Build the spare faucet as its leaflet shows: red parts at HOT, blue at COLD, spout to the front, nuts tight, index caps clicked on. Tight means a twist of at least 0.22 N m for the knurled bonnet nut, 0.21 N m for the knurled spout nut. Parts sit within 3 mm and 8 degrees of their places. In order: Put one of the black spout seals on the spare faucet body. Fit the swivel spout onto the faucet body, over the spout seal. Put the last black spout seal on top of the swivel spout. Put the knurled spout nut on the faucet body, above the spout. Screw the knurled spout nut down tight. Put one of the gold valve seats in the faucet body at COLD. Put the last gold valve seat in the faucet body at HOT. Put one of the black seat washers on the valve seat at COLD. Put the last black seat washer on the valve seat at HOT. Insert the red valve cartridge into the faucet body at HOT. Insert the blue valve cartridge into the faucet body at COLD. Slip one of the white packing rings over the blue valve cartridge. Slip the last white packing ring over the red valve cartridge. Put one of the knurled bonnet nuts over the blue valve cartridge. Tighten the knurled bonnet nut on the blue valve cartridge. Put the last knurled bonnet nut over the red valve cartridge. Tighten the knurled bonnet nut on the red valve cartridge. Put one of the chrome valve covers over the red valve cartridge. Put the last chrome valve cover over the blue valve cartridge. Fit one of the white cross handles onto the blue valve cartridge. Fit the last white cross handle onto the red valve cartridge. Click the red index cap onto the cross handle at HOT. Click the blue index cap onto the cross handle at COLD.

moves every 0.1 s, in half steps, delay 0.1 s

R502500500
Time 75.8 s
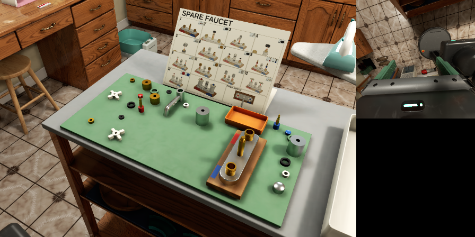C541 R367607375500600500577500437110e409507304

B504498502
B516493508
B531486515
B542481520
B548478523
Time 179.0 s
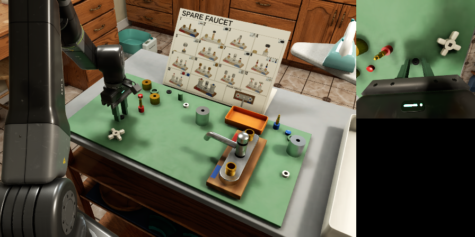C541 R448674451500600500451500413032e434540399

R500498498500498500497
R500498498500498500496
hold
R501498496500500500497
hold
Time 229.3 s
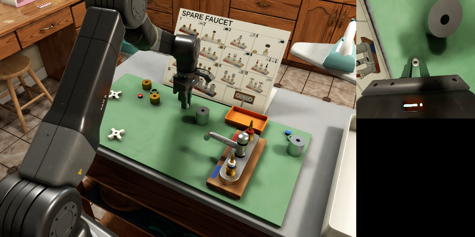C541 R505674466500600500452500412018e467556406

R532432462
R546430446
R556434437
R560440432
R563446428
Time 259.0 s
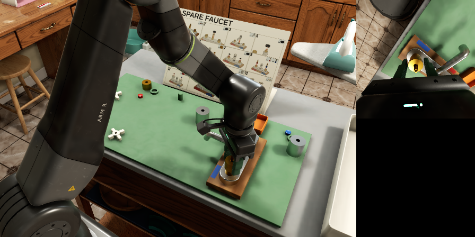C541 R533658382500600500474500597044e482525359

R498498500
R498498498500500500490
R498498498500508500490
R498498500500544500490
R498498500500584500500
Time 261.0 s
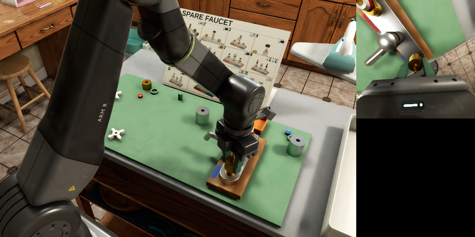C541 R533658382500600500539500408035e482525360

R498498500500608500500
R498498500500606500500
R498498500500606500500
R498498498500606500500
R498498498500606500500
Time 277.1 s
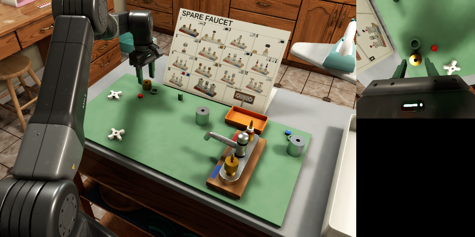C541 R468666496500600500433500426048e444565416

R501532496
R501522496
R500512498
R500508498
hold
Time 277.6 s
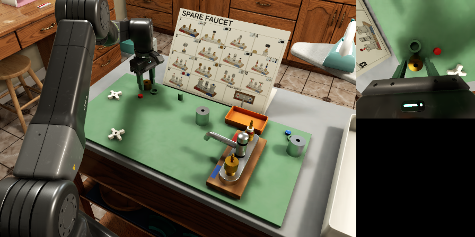C541 R468673496500600500433500426048e445568418

hold
R500496498500500500460
R500498498500500500460
R500498498500500500460
R500498498500500500460
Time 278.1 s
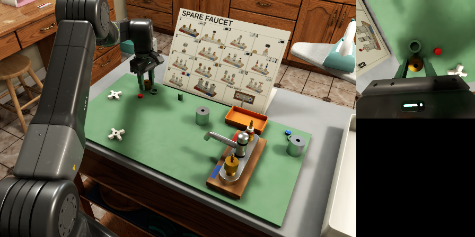C541 R468673496500600500433500426036e445569418

hold
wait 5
R505470493502488500500
R512442486502476500500
R531424470500470500500
R547424454498466500500
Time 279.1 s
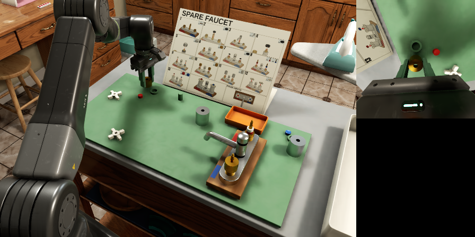C541 R469667495500600501440500420036e445564416

R561430442500462500500
R566440435500462500500
R571450429500462500500
R573458430500462500500
R575466428498462500500
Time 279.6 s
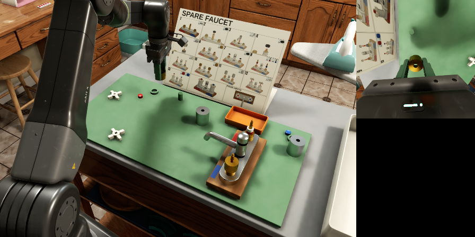C541 R484651480500600501471501404036e453548404

R575470426498464500500
R576474424500464500500
R578476424500462500500
R578480424500462498500
R578482424498462498500
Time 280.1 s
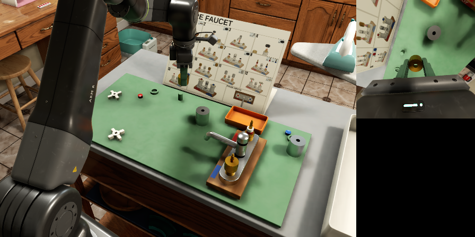C541 R505643460499600501506501400036e462538392

R578484424498462500500
R578486424500462500500
R578490424500464500500
R578492424500464498500
R578494424500462498500
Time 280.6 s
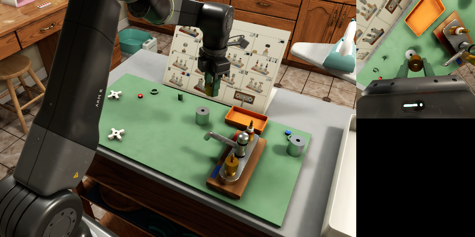C541 R526640440500600501540501408036e472533381

R576494424498462500500
R575500426498462500500
R572506432500464498500
R557510443500474498500
R538510459500476500500
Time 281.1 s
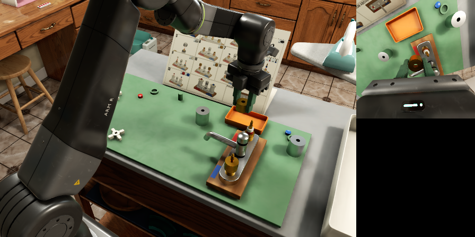C541 R547640420500600501569500428036e483532373

R519508481498448500500
R505502493500420498500
R498502500500440498500
R496502499
R498502500
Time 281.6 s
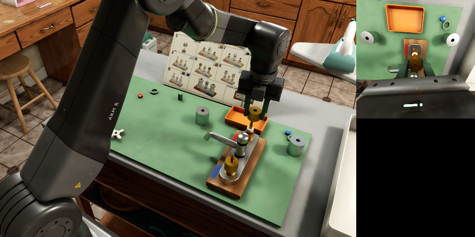C541 R552642414500600501594500466036e486534371

R498500500500500500500
R498500498
hold
hold
R498498500
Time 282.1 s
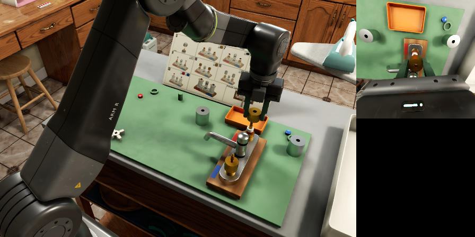C541 R552643414500600500595500468036e487534371

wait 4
R496498499
hold
R496498501
hold
hold
R498498498
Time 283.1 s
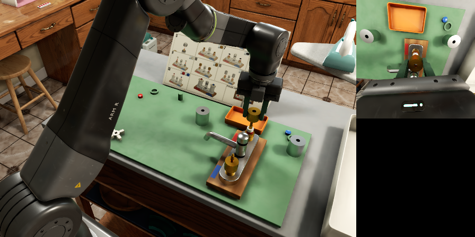C541 R552643415500600500595500468036e486534372

R498504498
R498516498
R498526500
R498530500
R498528500
R498522498
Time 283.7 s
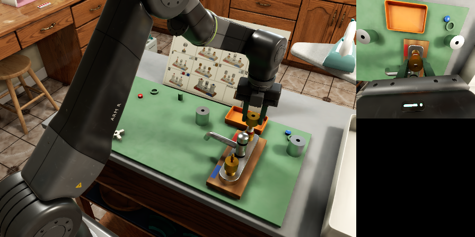C541 R552648415500600500595500468036e488536373

R498516498
R498512498
R498510500
R498512500
R496514499
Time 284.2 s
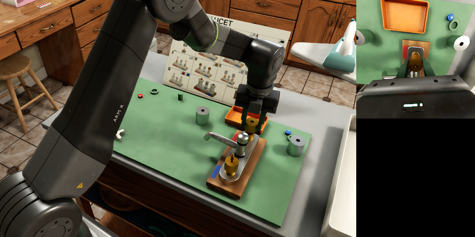C541 R552653415500600500595500468036e489538375

R498512498
R498506500
R498504500
R498504500
R498504498
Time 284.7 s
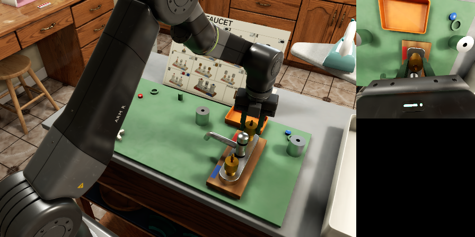C541 R552656415500600500595500468036e490539376

hold
R498500500
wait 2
R498500500500546500500
R498500500500592500500
R498500498500608500500
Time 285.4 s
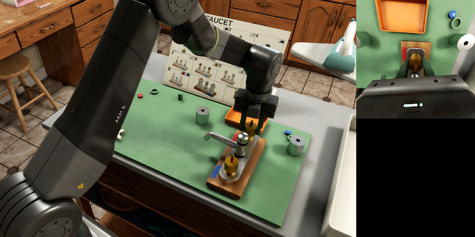C541 R552657415500600500590500456036e491540376

R498500500500610500500
R498500500502612500500
R498500500502610500500
R498500500502610500500
R498500500502612500500
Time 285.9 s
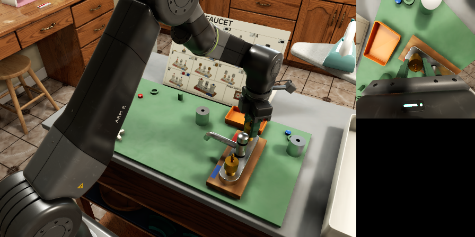C541 R552657415500600500508500400036e491540376

R498500500502612500500
R498500500502610500500
R498500500502610500500
R498500500502610500500
R498500500502612500500
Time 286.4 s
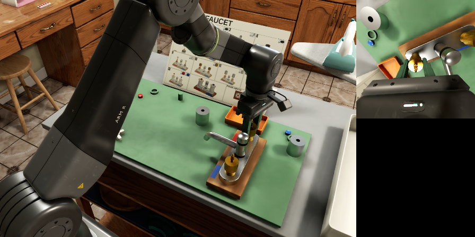C541 R552657415500600500419500442036e491540376

R498500500502612500500
R498500500500610500500
R498500500500602500510
R498500500500564500508
R498500500500524500500
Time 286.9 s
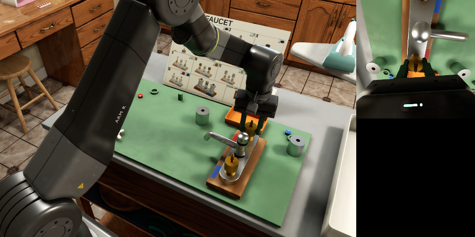C541 R552657415500600500410500544036e491540376

hold
hold
hold
hold
hold
R498498498500454500500
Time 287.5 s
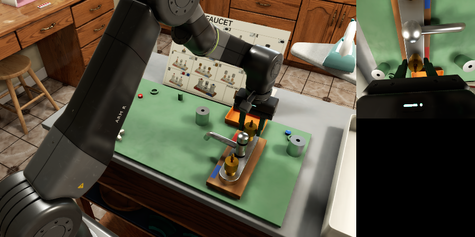C541 R552657415500600500412500548044e491540376

R498498498500410500500
R498498500500392500500
R498498500500390500500
R498498500500390500500
R498498498500392500500
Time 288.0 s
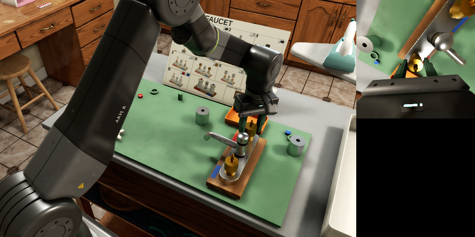C541 R552657415500600500406500466044e491540376

R498498498500392500500
R498498500500390500500
R498498500500390500500
R498500500500392500500
R498500498500392500500
